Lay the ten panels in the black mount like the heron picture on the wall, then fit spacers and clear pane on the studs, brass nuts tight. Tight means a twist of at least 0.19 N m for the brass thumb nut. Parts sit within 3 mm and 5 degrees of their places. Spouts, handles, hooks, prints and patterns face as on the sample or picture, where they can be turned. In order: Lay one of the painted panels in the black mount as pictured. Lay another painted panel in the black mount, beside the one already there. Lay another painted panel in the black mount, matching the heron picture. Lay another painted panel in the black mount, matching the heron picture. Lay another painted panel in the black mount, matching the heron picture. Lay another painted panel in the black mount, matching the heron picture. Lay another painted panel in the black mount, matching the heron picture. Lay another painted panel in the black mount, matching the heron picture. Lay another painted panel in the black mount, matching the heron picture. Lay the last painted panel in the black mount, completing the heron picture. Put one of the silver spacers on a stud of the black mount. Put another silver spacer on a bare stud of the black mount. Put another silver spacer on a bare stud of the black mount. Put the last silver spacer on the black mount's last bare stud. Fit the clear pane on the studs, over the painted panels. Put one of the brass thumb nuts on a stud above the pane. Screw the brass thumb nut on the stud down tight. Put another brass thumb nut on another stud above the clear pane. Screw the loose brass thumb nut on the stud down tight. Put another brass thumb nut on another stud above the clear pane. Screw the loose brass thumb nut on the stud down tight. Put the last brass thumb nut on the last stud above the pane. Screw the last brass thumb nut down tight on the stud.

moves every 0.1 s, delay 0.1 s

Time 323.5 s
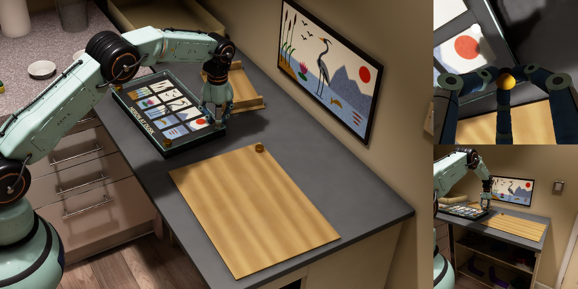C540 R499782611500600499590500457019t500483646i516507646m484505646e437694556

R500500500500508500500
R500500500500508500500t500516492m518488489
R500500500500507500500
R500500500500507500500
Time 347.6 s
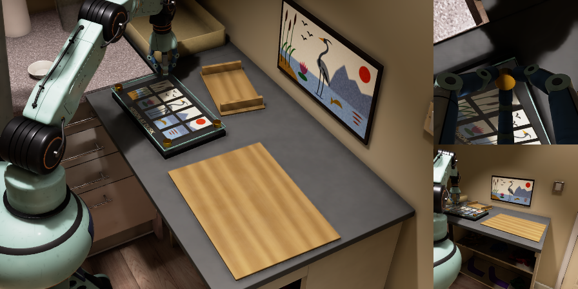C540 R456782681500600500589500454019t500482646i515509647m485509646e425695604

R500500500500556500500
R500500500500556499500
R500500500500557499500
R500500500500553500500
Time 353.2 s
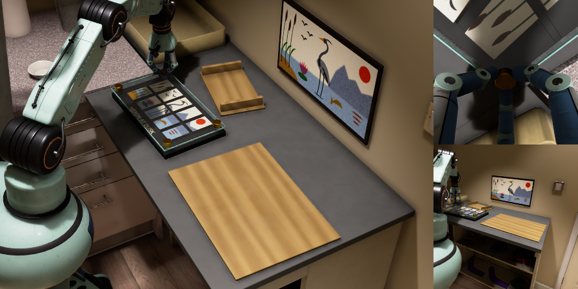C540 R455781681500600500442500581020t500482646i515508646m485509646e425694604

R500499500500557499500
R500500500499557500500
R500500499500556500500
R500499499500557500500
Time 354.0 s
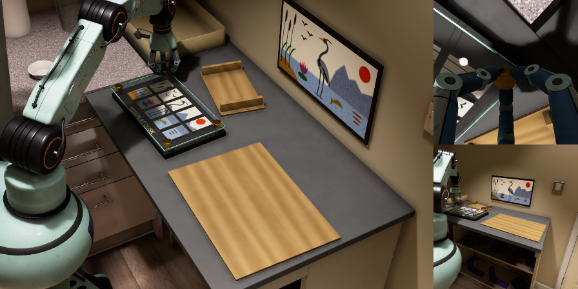C540 R456781681500600499588500547020t500482646i515509646m485509646e425695604

R500500499500557499500
R500500500500556500500
R500500500500556500500
R499500499500556500500
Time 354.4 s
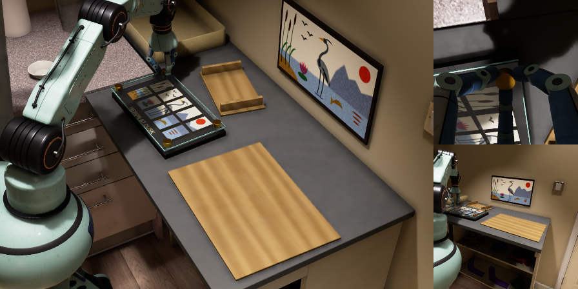C540 R456782681500600500593500464019t500482646i515509646m485509646e425695604

R499500500500557500500
R499500500499556500500
R499500500499557499500
R499500500500557499500
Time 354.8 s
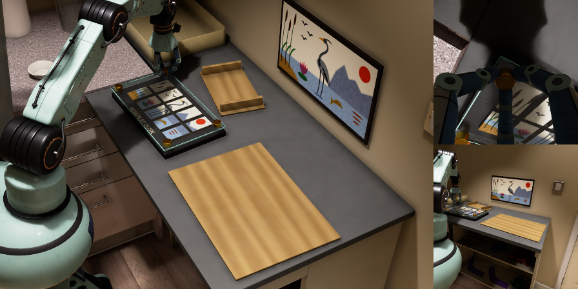C540 R456782681500600500534500406019t500482646i515509646m485509646e425695604

R499500500500553500500
R500500500500533500500
R500500500500512500500
hold
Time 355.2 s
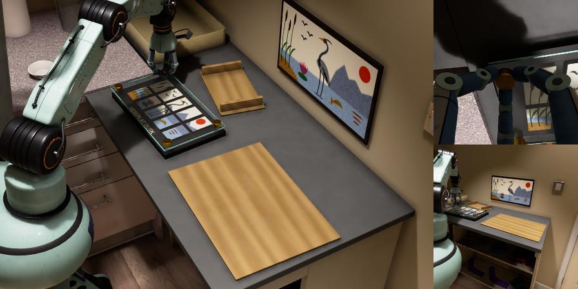C540 R456782681500600500485500401019t500482646i515509646m485509646e425694604

hold
R499500501500496500500t500507497i491495496m509493496
R499500501500491500500t500502499i497498499m503498499
R499500500500481500500t500499500i501500500m499501500
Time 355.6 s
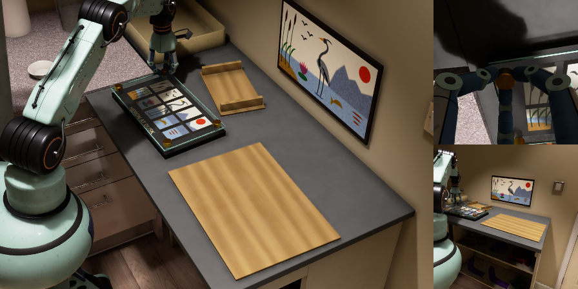C540 R456782681500600500488500401020t500482646i515509646m484509647e425694604

R499500500500470500500t500497500i503501500m498502500
R500500500500458500500t500497500m498502500
R500500500500449500500
R500500500500445501500t500499500
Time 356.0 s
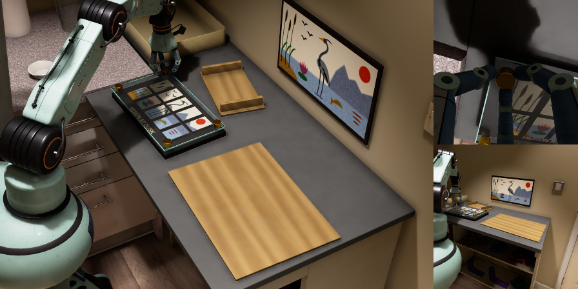C540 R455782681500600500539500408026t500479646i518511647m482510647e425694604

R500500500500444501500t500501500
R501500500500444500500t500501500
R500500500501443500500
R500500500500443501500t500499500i501501500m499501500
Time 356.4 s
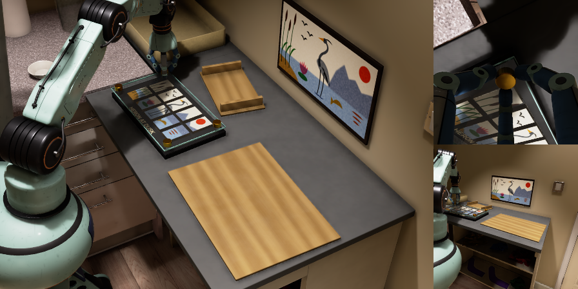C540 R455782681500600500598500478026t500479646i518511647m482510647e425694604

R500500500500443501500
R500500501500444500500
R500500500500444500500i501500500
R500500500500444501500
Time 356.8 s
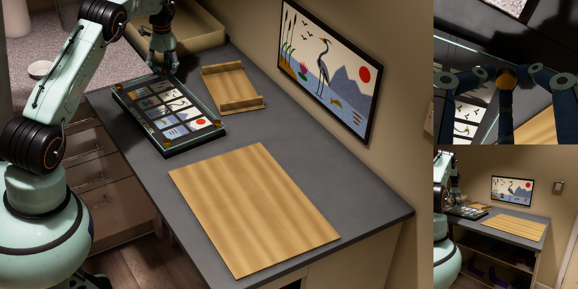C540 R455782681500600500581500559028t500478646i519511647m481511647e425694604

R500500500500443501500
R500500500500443500500
R500500500501444500500
R500500500500444501500
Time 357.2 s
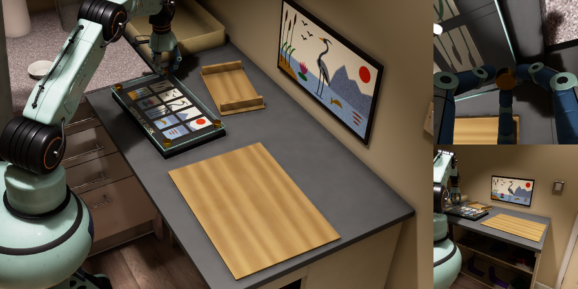C540 R455782681501600500519500598029t500478646i519511647m481511647e425694604

R500500500500444501500
R500500500500443500500
R500500500500443500500
R500500500500444500500
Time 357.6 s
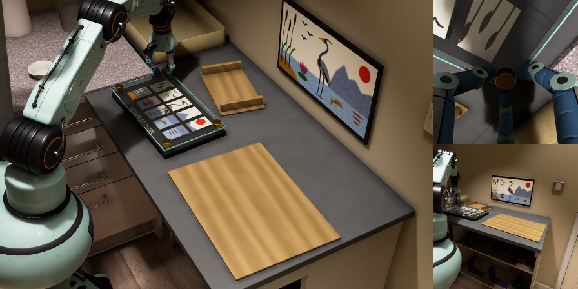C540 R455781681500600500430500572029t500478646i519511647m481511647e425694604

R500500500500444500500
R500500500500443501500
R500500500500444501500
R500500500501444500500
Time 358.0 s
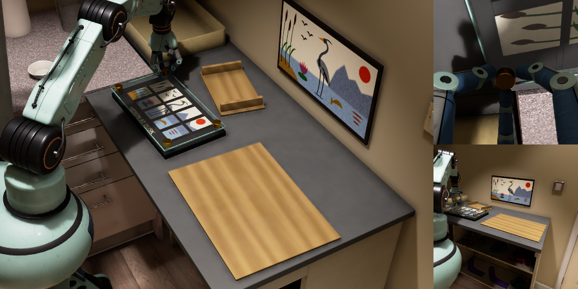C540 R455782681500600500400500506029t500478646i519511647m481511647e425694604

R500500500501444500500
R500500500500444500500
R500500500500447500500
R500500500500466500500
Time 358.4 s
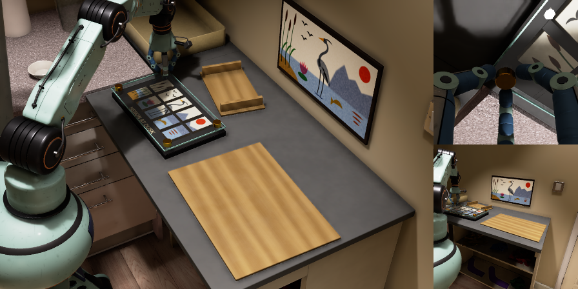C540 R456782681500600500429500429029t500478646i519511647m481511647e425694604

hold
hold
hold
R500500500500504500500t500504501i495497500m505497500
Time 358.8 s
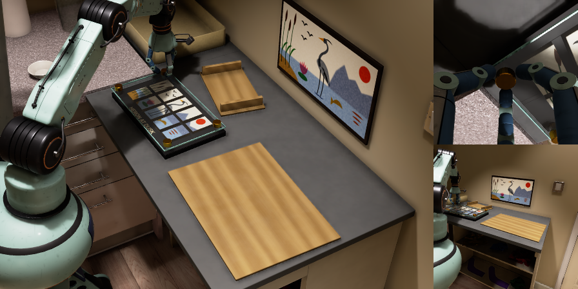C540 R456782681500600500444500417029t500478646i519511647m481511647e425694604

R500500500500509500500
R500500500500519500500t500505500m505497500
R500500500500530500500t500502499i499499499m502499499
R500500500500541500500t500505498i494497497m506496497
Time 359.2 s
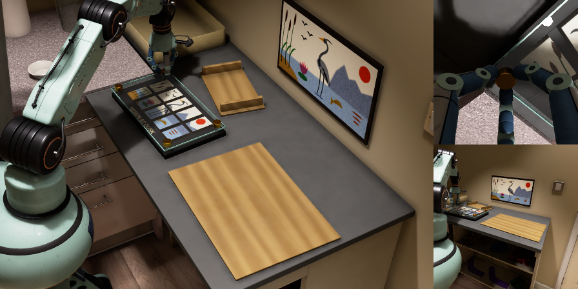C540 R455781681500600500423500436022t500481647i517509647m484510648e425694604

R500500500500551500500t500509496i489495494m510493494
R500500500500555500500t500511495i486493493m513491493
R500500500500557500500
R500499500499557500500
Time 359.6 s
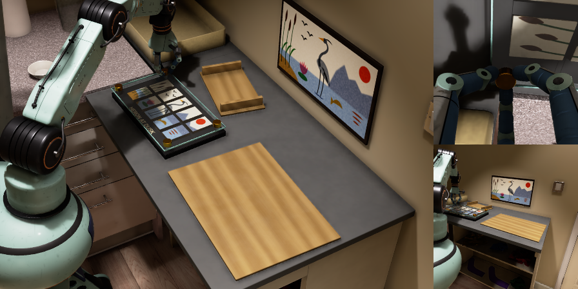C540 R456782681500600501401500510020t500482647i516508646m485509647e425694604

R500499500499556500500i487494494
R500500500500556499500
R500499499500556499500
R500499499500557500500
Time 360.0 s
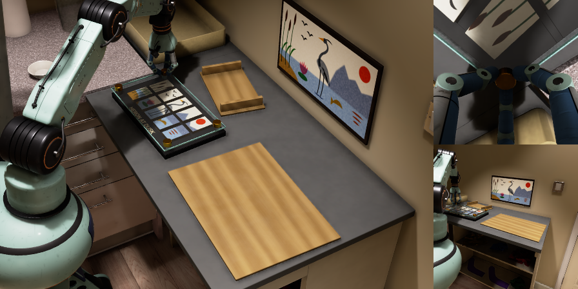C540 R456782681501600500433500575019t500482647i516509646m485509647e425694604

R500500500500557500500
R500500500500556500500
R500500500500557500500
R500500500499557500500
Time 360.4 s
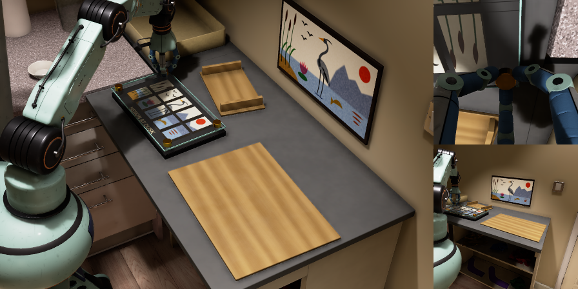C540 R456782681500600500523500597019t500482646i515509646m485509647e425694604

R500500500499557500500
R500500500500556500500
R500499500500556499500
R500499500500556499500
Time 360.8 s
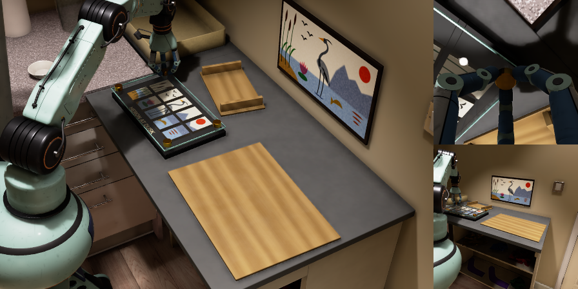C540 R456782681500600499588500547019t500482646i515509646m485509647e425695604

R500500500500557500500
R500500500500557500500
R500500500500557500500
R500500500500556499500
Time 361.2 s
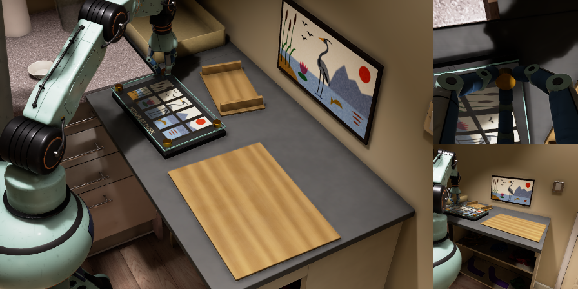C540 R456782681500600500594500465019t500482646i515509646m485509647e425695604

R500500500500557499500
R500500500500557500500
R500500500500557500500
R500500500499556500500
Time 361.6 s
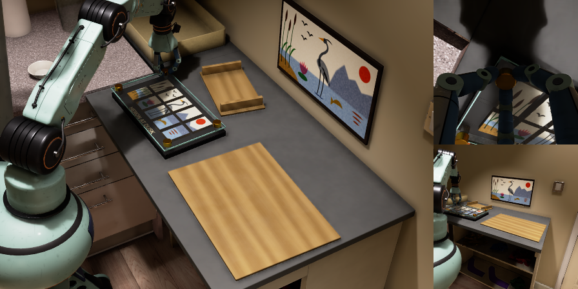C540 R456782681499600500545500411019t500482646i515509646m485509647e425695604

R500500500499553500500
R500500500500533499500
hold
hold
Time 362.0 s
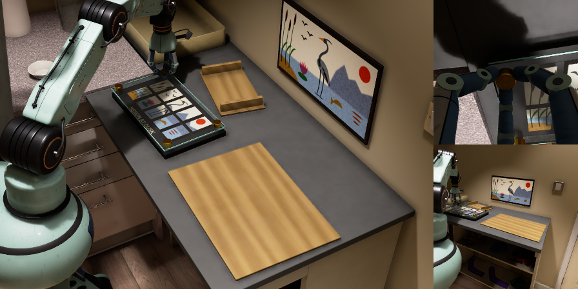C540 R456782681500600500485500401019t500482646i515509646m485509647e425695604

R500500500500500500500
hold
R500500500500499500500t500507497i491495496m510494495
R500500500500496500500t500502499i497498499m503498499
R500500500500491500500t500499500i501501500m499501500
R500500500500482500500t500497500i503501500m497502500
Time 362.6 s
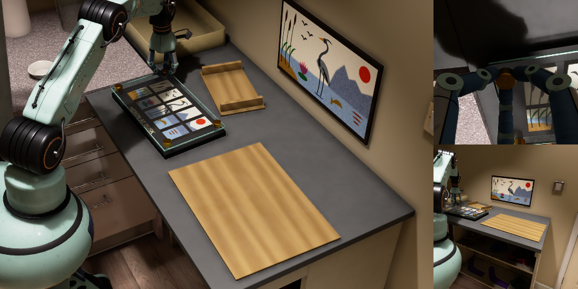C540 R456782681500600500488500401020t500482647i516509647m485509647e425694604

R500500500500471500500t500497500i503501500m497502500
R500500500500458501500
R500500500500449501500m498501500
R500500500500445500500i501501500
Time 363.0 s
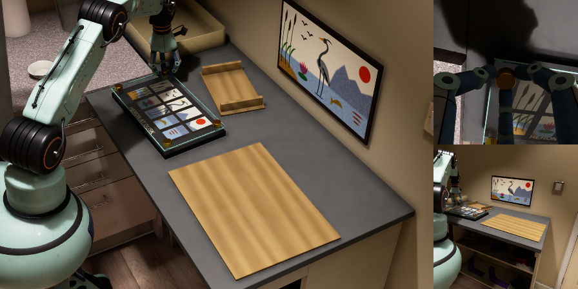C540 R456782681500600500539500408027t500478647i518511647m481511647e425695604

R500500500501443500500
R500500500500444501500
R500500500500443501500
R500500500500443500500t500499500
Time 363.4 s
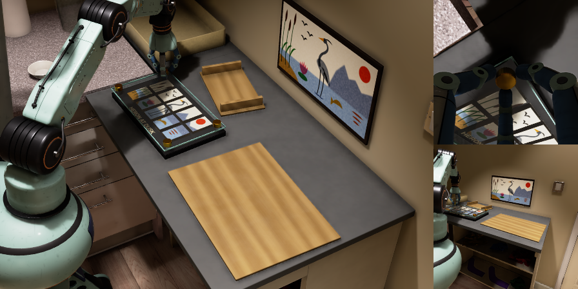C540 R456782681500600500591500458028t500478647i519511647m480511647e425695604

R500500500500443500500
R500500500500444501500
R500500500500443501500
R500500500501443501500
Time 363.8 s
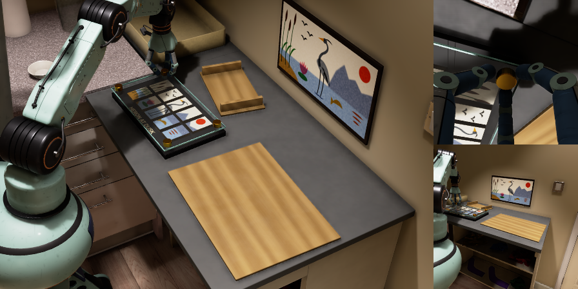C540 R455782681500600499591500541029t500477647i519511647m480511647e425695604

R500500500501444500500
R500500500500444500500
R500500500500443500500
R500501500500443500500
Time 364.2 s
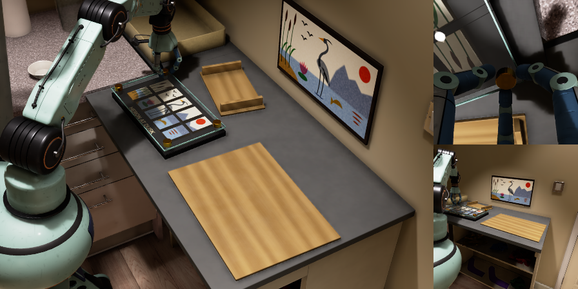C540 R455782681500600500519500598029t500477647i519511647m480511647e425694604

R500500500500443500500
R500500500500443500500
R500500500500443501500
R500500500500444501500
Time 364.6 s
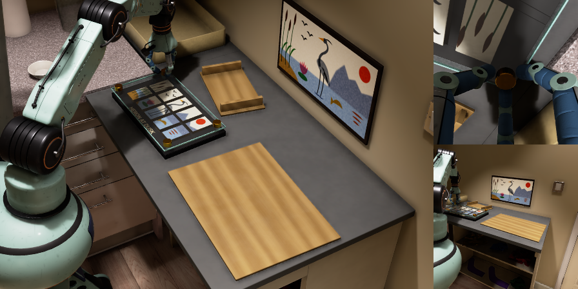C540 R456782681500600501438500579029t500477647i519511647m480511647e425694604

R500500500500444500500
R500500500500444500500
R500500500500444500500
R500500500500444500500
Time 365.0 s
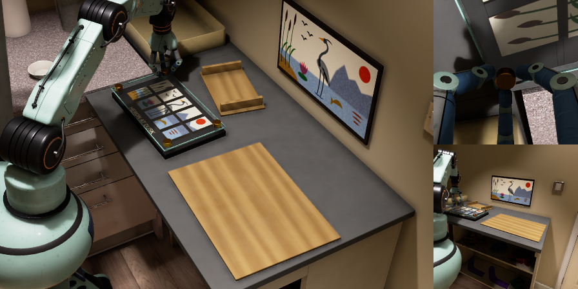C540 R456782681500600500401500516029t500477647i519511647m480511647e425694604

R500500500501443500500
R500500500501443501500
R500500500500447500500
R500500500500467500500
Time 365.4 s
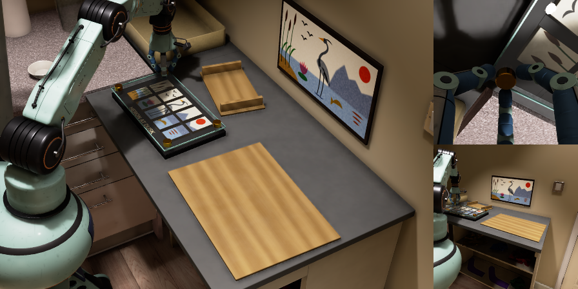C540 R456782681500600500430500429029t500477647i519511647m480511647e425694604

R500500500500489500500
hold
R500500500500500500500
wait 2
R500500500500504500500t500505500i496497500m505497500
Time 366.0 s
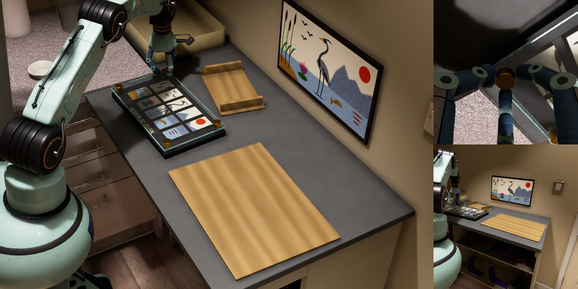C540 R456782681500600500445500417029t500477647i519511647m480511647e425694604

R500500500500509500500
R500500500500519500500t500505500i495497500m505497500
R500500500500530500500t500501500i498499500m506497500
R500500500500541500500t500505498i493497497m507496497
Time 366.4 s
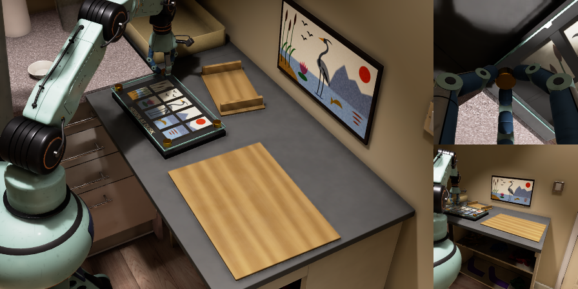C540 R456782681500600500428500430022t500481647i517509647m484509648e425694604

R500500500500550500500t500511495i487493493m512492493
R500501500499554499500t500515493i481490489m517489489
R500500500499556499500
R500500500500556500500
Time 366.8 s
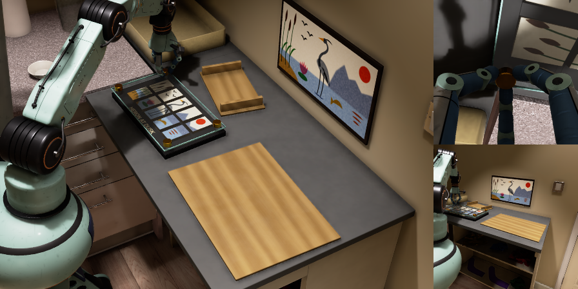C540 R455782681500600500400500498019t500482647i516508647m486509647e425694604

R500500499500556500500i483491490
R500499499500555500500m515490490
R500500500499556500500
R500500500499555500500
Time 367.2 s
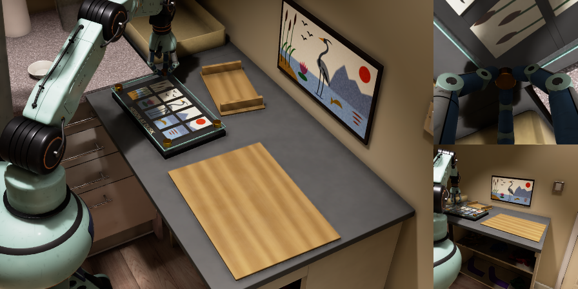C540 R456782681500600500432500573019t500482647i515508646m485509647e425694604

R499499500500555499500
R499499500500555499500
R500499500500554500500
R500499500500544500500
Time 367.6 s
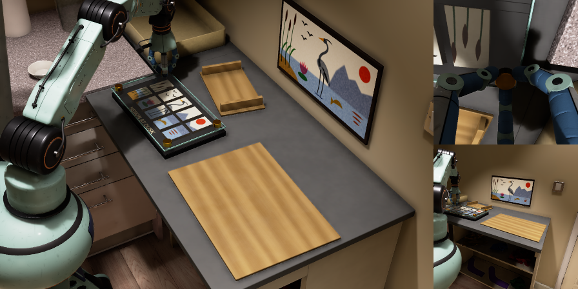C540 R456782681501600500507500600019t500482647i515508646m485509646e425695604

R499499500500533500500
R499499500500528500500i483492491m515488491
R499499500500526500500
R499499500500519500500
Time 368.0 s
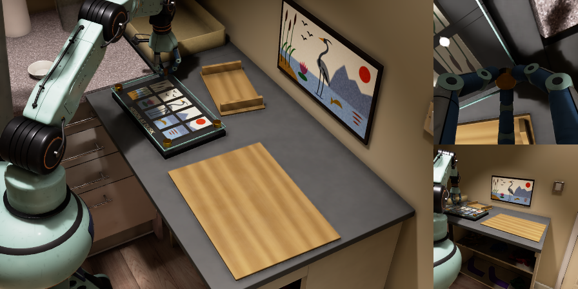C540 R456782681500600500555500584019t500482647i516507646m486510646e425695604

R500500500500496500500i482495491m514485490
hold
hold
hold
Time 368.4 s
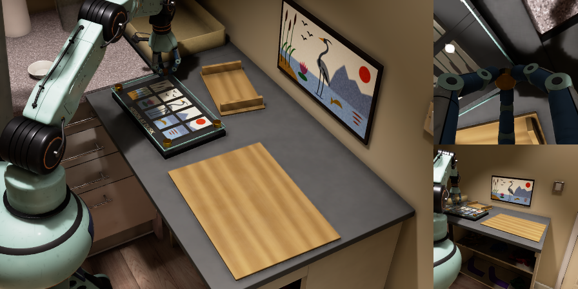C540 R455782681500600499556500583019t500482647i515507646m485510647e425695604

hold
R500500499500511500500i482495491m514484490
R500500499500523500500
R500500500500528500500
R500500500500527500500
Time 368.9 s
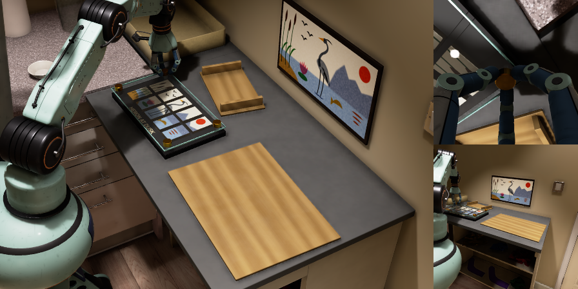C540 R455782681500600499572500569019t500483646i515507646m485509647e425695604

R500500500500520500500i481496491
R500500500500513500500
R500500500500497500500
hold
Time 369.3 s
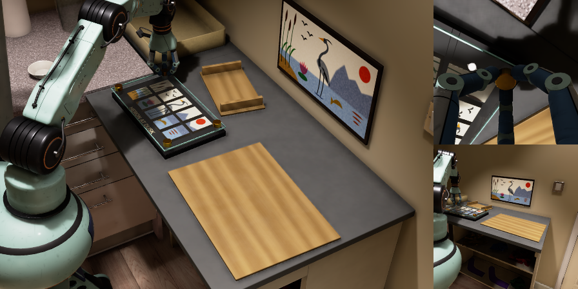C540 R456782681500600499587500549019t500483646i516507646m485509646e425695604

Ri481497491m514484490
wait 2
R500500500500501500500t500515492i480495490m517484488
Rt500516491i479494488m518483487
R500500500500502500500
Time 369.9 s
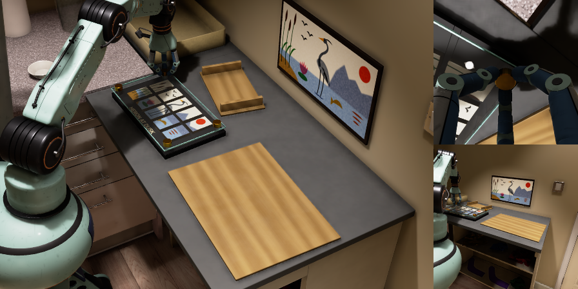C540 R455782681500600499584500555019t500483646i515508646m484508646e425695604

R500500500500503500500
R500500500500505500500i479494489
R500500500500507500500
R500500500500508500500
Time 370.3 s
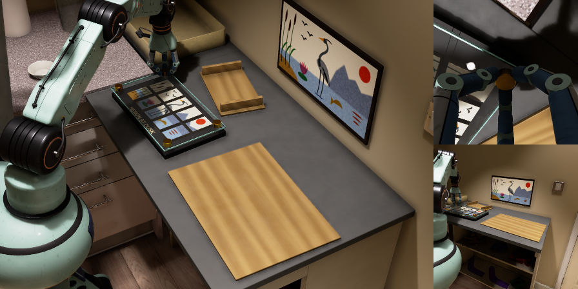C540 R455782681500600499586500550018t500483646i514508646m485508646e425695605

R500500500500508500500
R500500500500506500500
R500500500500505500500
R500500500500499500500
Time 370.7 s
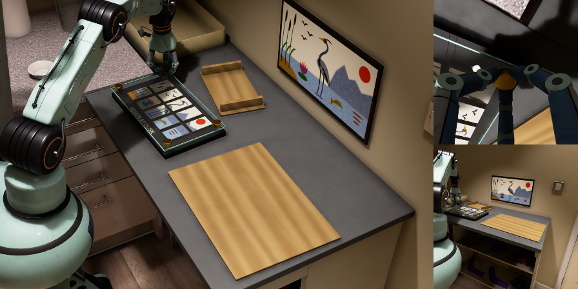C540 R455782681500600499591500542018t500483646i515508646m485509646e425695605

hold
Ri478496489m517482487
hold
hold
R500500500500503500500
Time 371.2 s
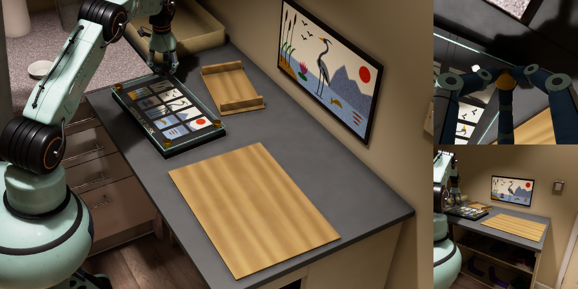C540 R455782681500600499590500544018t500483646i515508646m485509646e425695605

R500500500500506500500
R500500500500507500500
R500500500500507500500
R500500500500506500500
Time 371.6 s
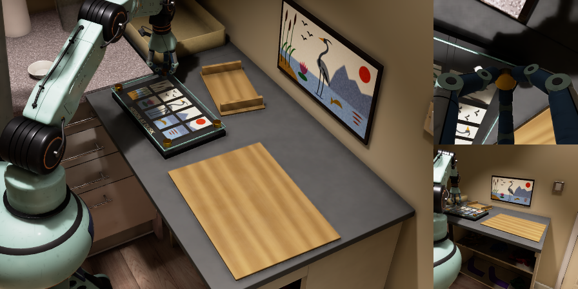C540 R455782681500600499593500537018t500483646i515508646m485509646e425695605

R500500500500499500500
hold
hold
hold
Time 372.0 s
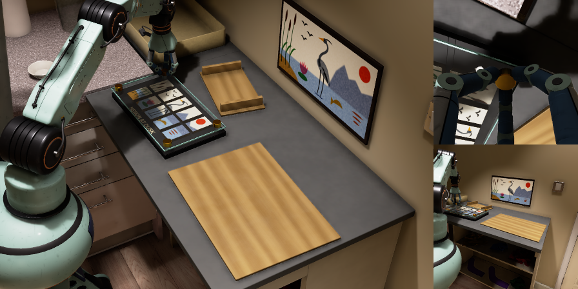C540 R455782681501600499593500538018t500483646i515508646m485509646e425695605

hold
Rt500513494i483494492m516487490
Rt500505498i493499497m506494497
Rt500499500i501500500m499500500
Rt500497500i502502500m497501500
Rt500495500i503503500m496502500
Rt500493500i506505500m493503500
R500500500i506504500m493503500
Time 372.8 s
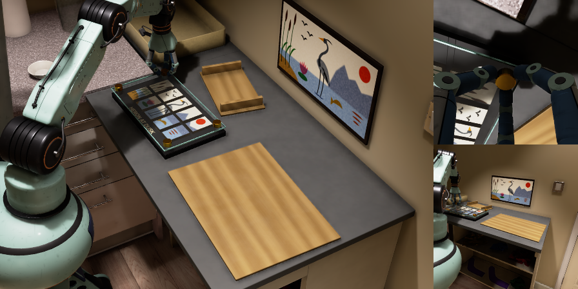C540 R455782681501600499593500537026t500478646i518510646m482511647e425695604

Rt500497500m494503500
Ri502501500m498501500
Rm501500500
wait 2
Rt500504500i497498500m504498500
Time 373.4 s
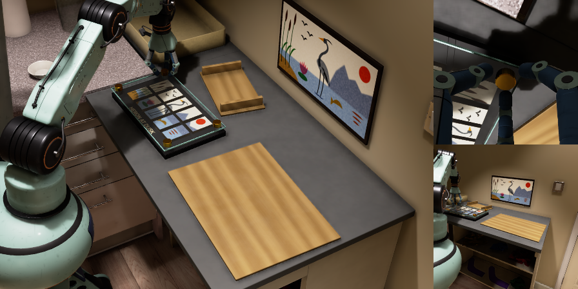C540 R455782681500600499593500537036t500474646i523513646m477513647e425695604

hold
R501500500t500504500i497498500m504497500
Rt500504500i497498500m504497500
R500500499500501500500t500504500i497498500m504497500
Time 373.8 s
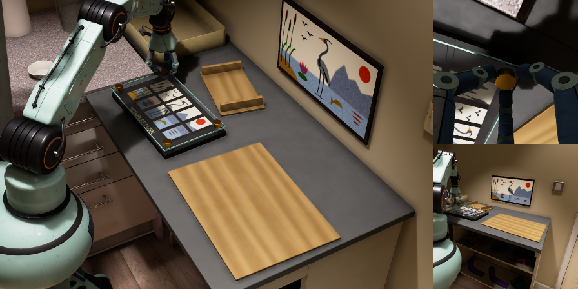C540 R456782681501600499593500537028t500478646i520511646m481511647e425695605

R500500499500503500500t500504500i497498500m504498500
R500500500500505500500t500499500i496498500m505498500
R500500501500506500500t500499500m501500500
R500500500500507500500t500504498i496498498m505497497
